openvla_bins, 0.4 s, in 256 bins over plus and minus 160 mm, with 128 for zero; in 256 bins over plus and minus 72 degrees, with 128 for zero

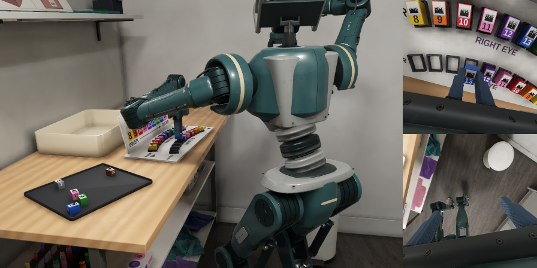R 356 -326 1625, 4 96 29, 89 -17 43, 110. L -93 -5 1514, 4 96 29, 25 -29 92, 19. Base. Camera 1314, -4 -96 -29

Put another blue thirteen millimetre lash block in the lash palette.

128 128 128 128 128 128 255 129 140 132 128 128 128 36 128 128 128
